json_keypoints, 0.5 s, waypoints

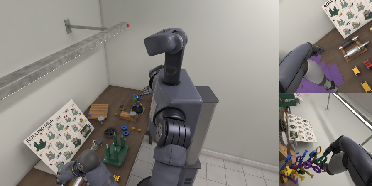R 164 -572 178, 92 -3 -39, 29 73 62, 8, tips 15 31 125, 15 64 126, 6 44 67, -10 42 59, -22 41 53. L 455 239 289, 0 0 -100, -95 30 0, 96, tips 15 12 123, 21 -106 124, 4 -106 125, -13 -107 122, -28 -104 102. Base. Camera 190 622 981, -1 -84 -55, -100 0 1
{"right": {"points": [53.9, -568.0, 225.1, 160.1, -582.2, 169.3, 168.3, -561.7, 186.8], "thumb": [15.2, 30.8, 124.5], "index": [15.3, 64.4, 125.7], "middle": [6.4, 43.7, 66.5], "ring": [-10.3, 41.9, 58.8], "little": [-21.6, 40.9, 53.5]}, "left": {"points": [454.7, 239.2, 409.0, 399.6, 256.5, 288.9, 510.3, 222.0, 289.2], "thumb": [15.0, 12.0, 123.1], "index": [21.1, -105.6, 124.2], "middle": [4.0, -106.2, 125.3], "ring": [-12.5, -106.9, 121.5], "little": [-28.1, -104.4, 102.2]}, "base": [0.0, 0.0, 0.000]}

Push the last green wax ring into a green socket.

{"right": {"points": [54.0, -567.9, 225.1, 159.2, -584.3, 167.3, 169.3, -559.3, 188.7], "thumb": [15.0, 25.6, 124.7], "index": [15.4, 68.2, 125.5], "middle": [6.3, 43.7, 67.0], "ring": [-10.4, 42.0, 59.7], "little": [-21.4, 40.9, 54.4]}, "left": {"points": [454.7, 239.4, 409.0, 399.6, 256.6, 288.9, 510.3, 222.1, 289.1]}, "base": [-0.1, -0.1, 0.000]}
